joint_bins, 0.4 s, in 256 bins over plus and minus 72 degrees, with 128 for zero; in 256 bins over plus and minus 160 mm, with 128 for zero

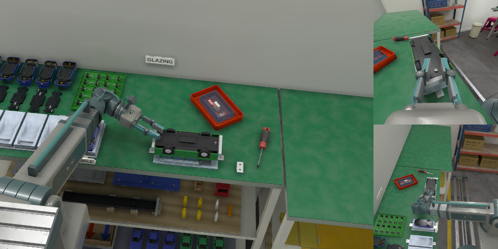R joints 9 76 41 41 -75 -97 -74, 494 -288 108, -33 -92 -22, -94 34 0, 22. Torso joints 599. Base. Camera -562 -425 1337, 67 2 -74, 9 -99 5

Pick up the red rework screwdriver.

128 128 128 128 128 128 128 59 128 128 128 128
